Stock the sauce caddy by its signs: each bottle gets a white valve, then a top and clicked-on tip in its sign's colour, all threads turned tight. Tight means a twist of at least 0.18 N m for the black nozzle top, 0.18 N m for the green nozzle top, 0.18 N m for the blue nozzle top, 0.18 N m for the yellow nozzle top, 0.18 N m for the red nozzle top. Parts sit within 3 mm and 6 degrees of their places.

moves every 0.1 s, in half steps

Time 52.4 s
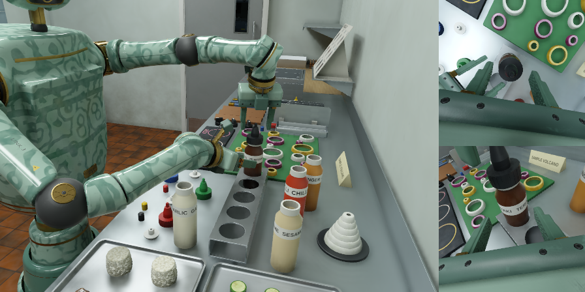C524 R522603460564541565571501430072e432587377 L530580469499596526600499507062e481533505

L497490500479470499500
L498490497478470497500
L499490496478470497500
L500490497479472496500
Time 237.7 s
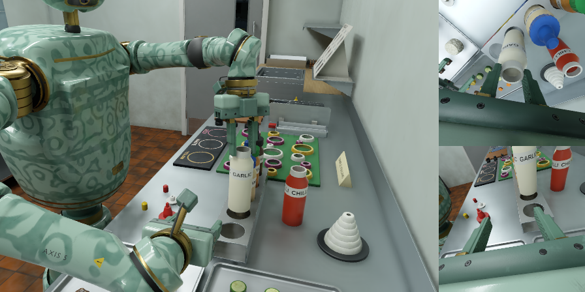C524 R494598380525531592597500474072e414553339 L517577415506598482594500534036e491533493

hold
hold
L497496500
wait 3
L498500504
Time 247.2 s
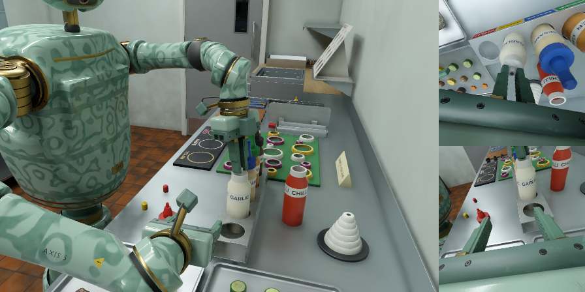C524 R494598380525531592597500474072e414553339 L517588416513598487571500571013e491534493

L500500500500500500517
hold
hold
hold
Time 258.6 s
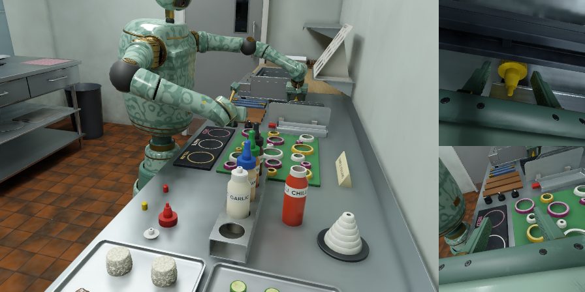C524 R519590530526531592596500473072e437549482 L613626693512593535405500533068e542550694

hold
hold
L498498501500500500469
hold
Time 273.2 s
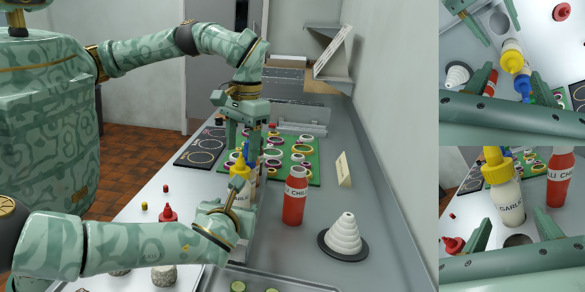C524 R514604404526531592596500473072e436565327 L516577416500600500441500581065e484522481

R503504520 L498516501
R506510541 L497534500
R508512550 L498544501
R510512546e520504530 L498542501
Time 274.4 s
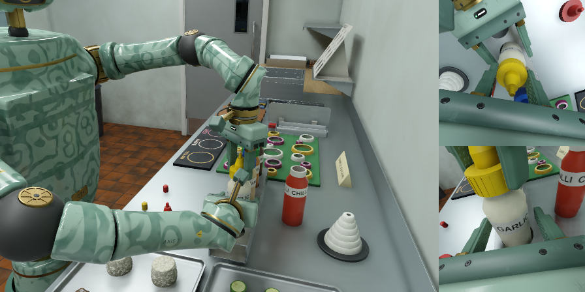C524 R517608417525531592596500473072e442568337 L516590416500600500441500581046e486529481

R498500501
hold
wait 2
R500498500500500500475 L498500501
L498502501500508500500
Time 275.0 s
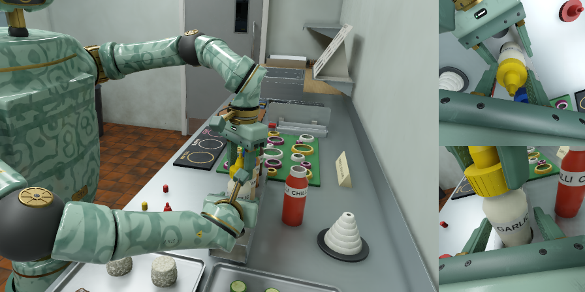C524 R517608417525531592596500473058e442568337 L516590416500600500442500581046e486529481

L498502501499546498500
L497502500500586500500
L499502498500608500500
R500498500500500500494 L499502498500612500500
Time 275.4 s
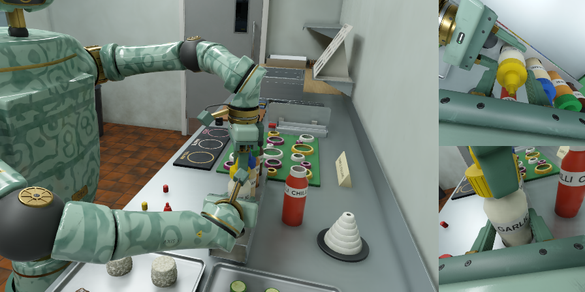C524 R517608417525531592596500473052e442568337 L516590416500600501499499600046e487533481

L498502501498614501500
L498502501497614500500
L497502500497612500500
L498502497498614501500
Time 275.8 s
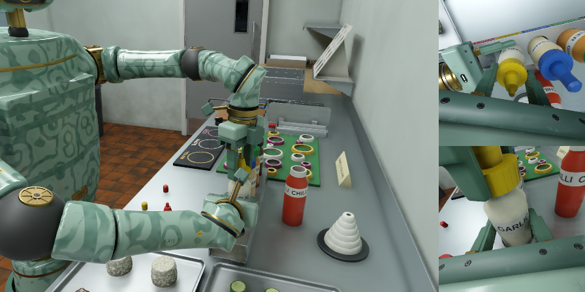C524 R517608418525531592596500473052e442568337 L516591416500600500573499568046e487539482

L498500497498614501500
L496500498498612501500
L497500500498614501500
L496500498498616501500
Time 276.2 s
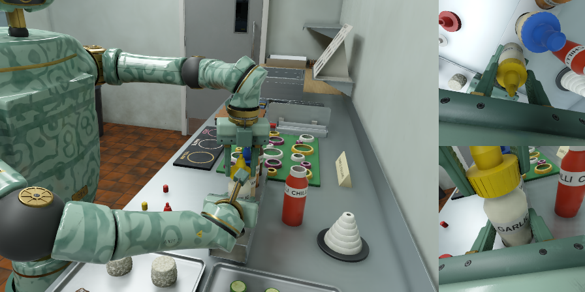C524 R517608417525531592596500473052e442568337 L516591416500600501600500493046e487545481

L496500498498614501500
L496500498498614501500
L494500499498612501500
L496500501498612501500e496536491
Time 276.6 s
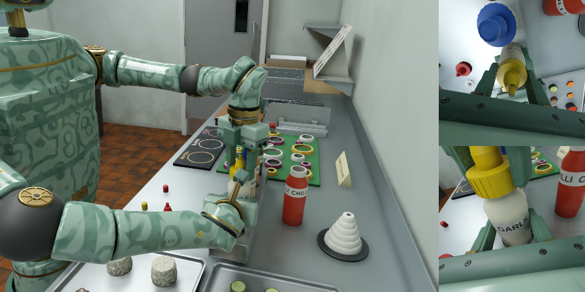C524 R517608418525531592596500474052e442568337 L516591416500600500563500422046e487551480

L496500498498614501500
L496500498500614500500
L497500500500612500500
L496500501497612500500e497520492
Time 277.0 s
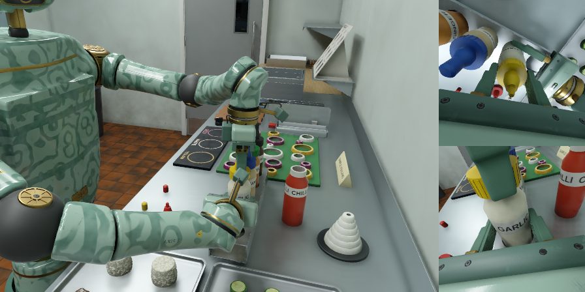C524 R517608418525531592596500474052e442568337 L516591416500600501486501401046e486557478

L497500500497614500500e499508498
L497500500500616500500e500500500
L497500500500612500500e500502500
L497500500498612501500e498504501
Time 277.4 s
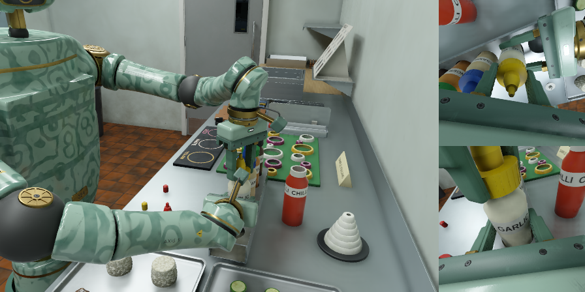C524 R517608418525531592596500474052e442568337 L516591416500600501418501443046e485558477

L496500501498614501500e500502503
L496500501498612501500
L497500500498612501500
L497500500498606501511
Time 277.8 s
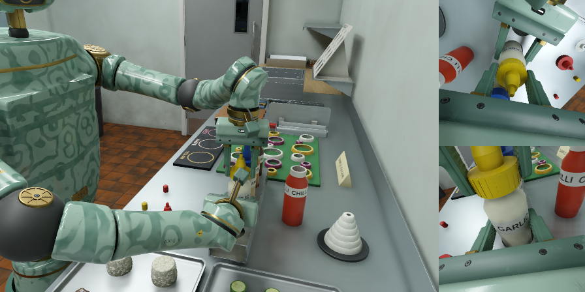C524 R517608418525531592596500473052e442568337 L516591416501600500402500521046e485561476

L497500500498568501500
L497500500498526501500
hold
L498500501500492500500
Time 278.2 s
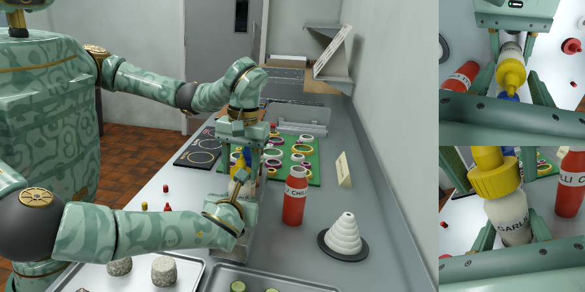C524 R518608418525531592596500473052e442568337 L516591416500600500409500541057e484563475

L498500501500456500500
L498498501501416502500
L498498501501396502500
L497498500500392500500
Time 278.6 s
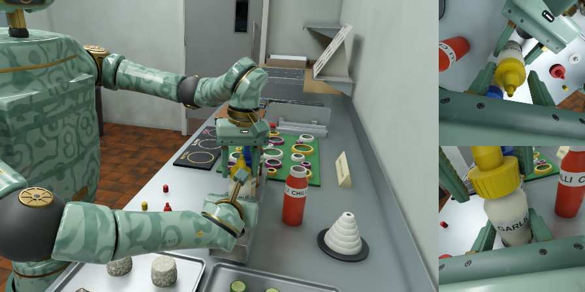C524 R518608418525531592596500473052e442568337 L516591416500600500402500482057e485559478

L500498500500392500500
L500498500500392500500
L498498501501392502500
L497498500501394502500
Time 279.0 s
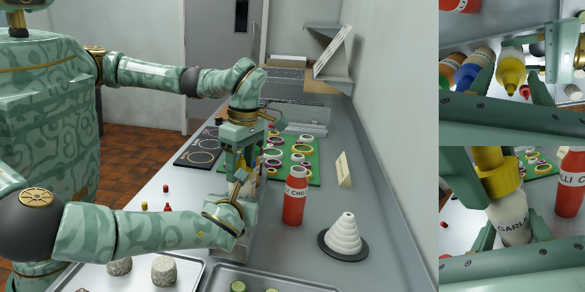C524 R518608418525531592596500473052e442568337 L516591416500600500444500417057e487553480

L497498500500392500500
L498498501500392500500
L498498501500392500500
L500498500501392502500
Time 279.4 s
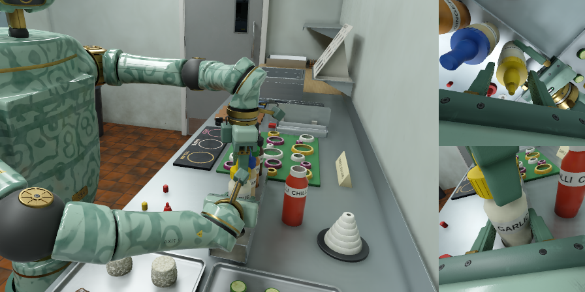C524 R518608418525531592596500473052e442568337 L516591416500600500520500402057e487547482

L499498498501392502500
L499498498500392500500
L498500501500394500500
L498500501500392500500
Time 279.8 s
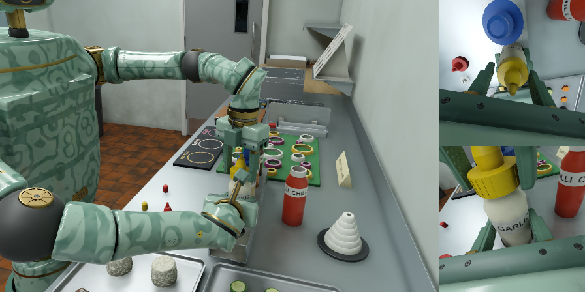C524 R518608418525531592596500473052e442568337 L516591416500600500583500445057e487541482

L498498501500392500500
L497498500501392502500
L498498501501392502500
L498498501500392500500
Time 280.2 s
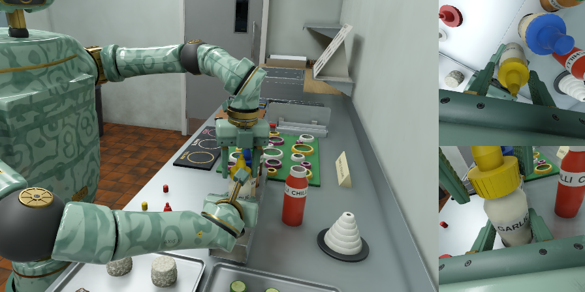C524 R518608418525531592596500473052e442568337 L516591416500600500598500521057e487535482

L498498501500390500500
L498500501500392500500
L500498500500392500500
L499498498500390500500
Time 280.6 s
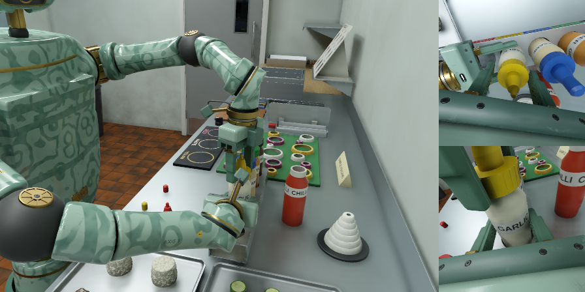C524 R518608418525531592596500473052e442568337 L516591416500600500553500585057e486529481

L498498501500392500500
L498500501500400500500
L498498501500436500500
L498498501500476500500
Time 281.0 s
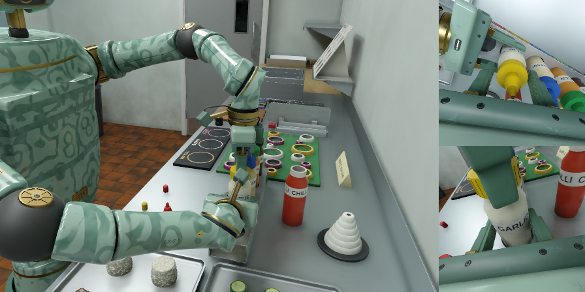C524 R518608418525531592596500473052e442568337 L516591416500600500498500600057e485524480

hold
L498500501498502501483
hold
L499498498500500500500
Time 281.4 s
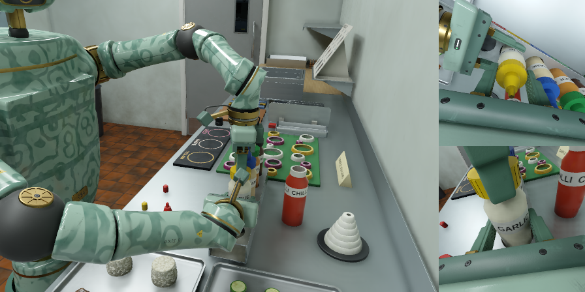C524 R518608418525531592596500473052e442568337 L516591416500600500498500600046e485524480

L499498498
hold
hold
L498498501500544500500
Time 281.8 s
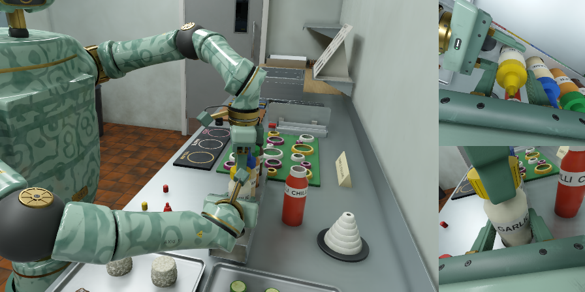C524 R518608417525531592596500473052e442568337 L516591416500600500501500600046e485524480

L498498501500588500500
L499498498499608498500e506522508
L499498498497608500500
L497498500498608501500
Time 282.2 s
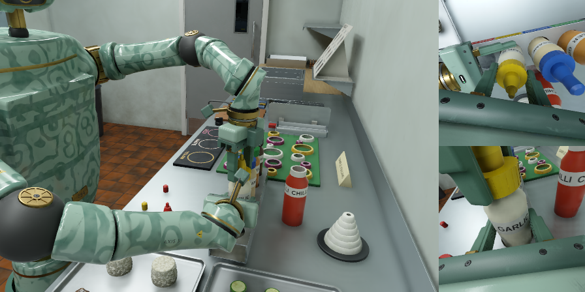C524 R517608417525531592596500473052e442568337 L516591416500600500571500571046e486529481

L497498500498608501500
L497498500498608501500
L496498498498610501500
L496498498498610501500
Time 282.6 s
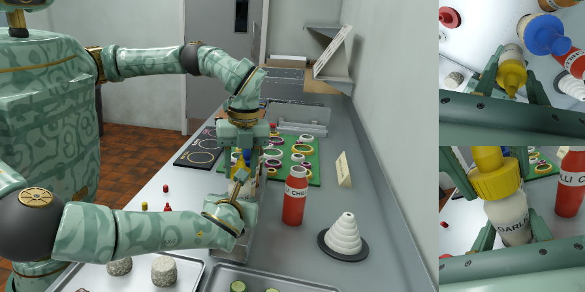C524 R517608417525531592596500473052e442568337 L516592416500600501600500499046e487536482

R498500501 L496498498498608501500
L496498498498608501500
L496498498498608501500
L496498498500608500500
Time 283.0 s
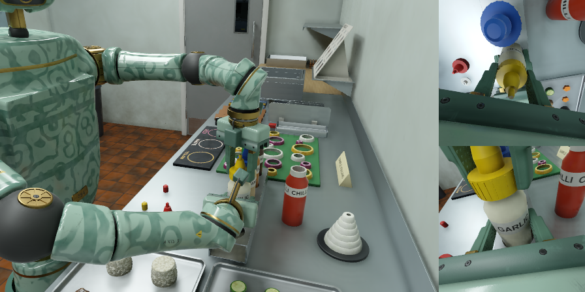C524 R517608418525531592596500474052e442568336 L516592416500600500570500428046e488542482

L496498498500608500500
L496498498498610501500
L496498498497608500500
L496498501497606500500
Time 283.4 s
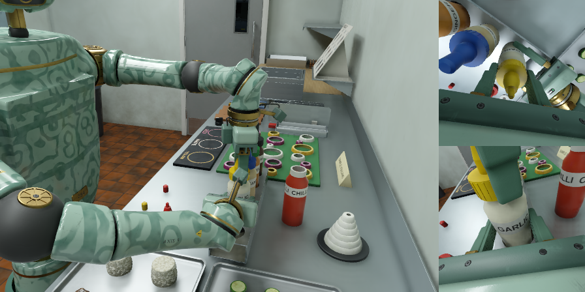C524 R517608418525531592596499474052e442568336 L516592416500600501498501400046e487548481

L494498499497608500500
L496498498498608501500
L496498498498608501500
L497498500498610501500
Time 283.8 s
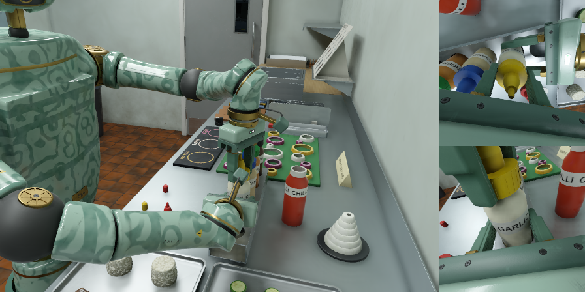C524 R517608418525531592596499474052e442568337 L516592416500600501428501431046e487554479

L496498501497608500500
L496498501497610500500
L497498500500610500500
L497498500500610500500
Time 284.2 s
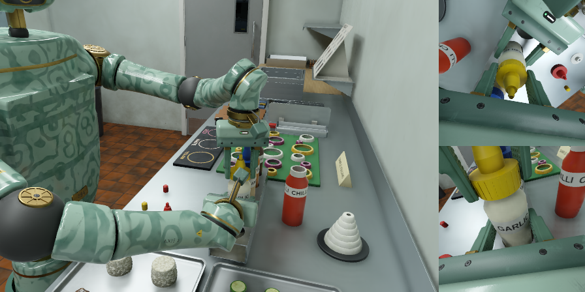C524 R517608418525531592596500474052e442568337 L516592416500600500400500503046e485559478

L497498500500602500511
L496498501500564500500
hold
L498500501501504502500
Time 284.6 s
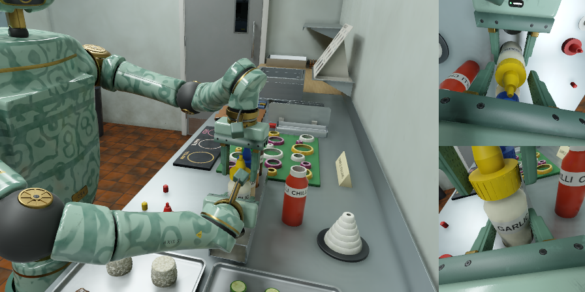C524 R517608418525531592596500473052e442568337 L516592416500600500409500541057e484562476

L500500500501494502500
L500498500500456500500
L500498500500416500500
L498498501500394500500
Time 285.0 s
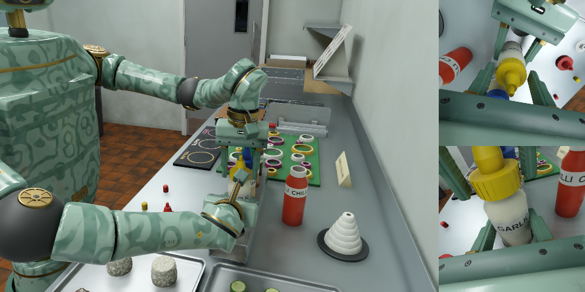C524 R517608417525531592596500473052e442568337 L516592416500600500400500502057e485560477

L498498501500392500500e507478512
L500498500500392500500
L499500498500392500500
L500500500500392500500
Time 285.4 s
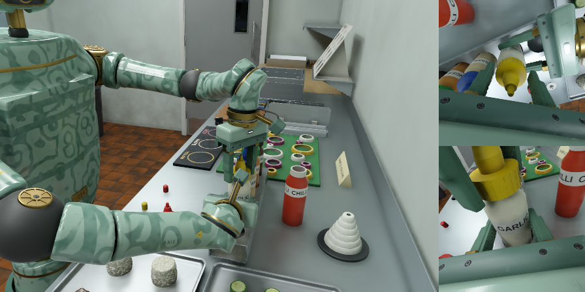C524 R517608417525531592596500473052e442568337 L516592416500600500429500430057e486555479

L498498501500392500500
L498498501500392500500
L498498501500394500500
L500498500498392501500
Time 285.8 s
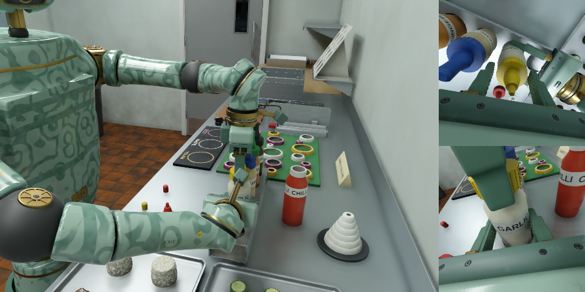C524 R517608417525531592596500473052e442568337 L516592416500600500500500400057e487549481

L500498500498392501500
L500500500501392502500
L498500501501392502500
L497498500500392500500
